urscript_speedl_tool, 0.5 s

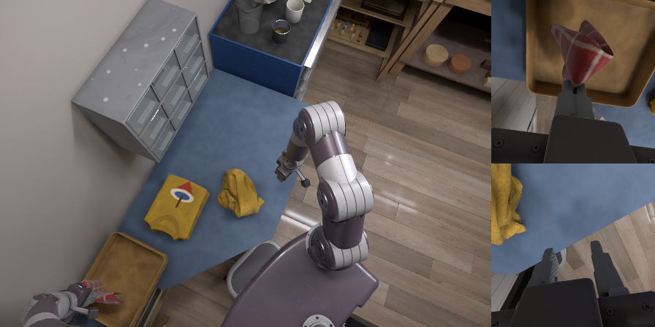R 157 1034 316, 0 100 1, 70 0 71, 44. L -505 980 -123, 1 100 0, 42 -1 91, 3. Base. Camera 1957, 0 94 33, 100 0 0

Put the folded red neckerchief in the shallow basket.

speedl(in_tool([0.000, 0.000, 0.000, 0.00, 0.00, 0.00]), a=5) # right
rq_move(136) # right
speedl(in_tool([0.014, -0.075, 0.048, 0.00, 0.00, 0.00]), a=5) # left
rq_move(255) # left
set_base([0.000, 0.000, 0.000])
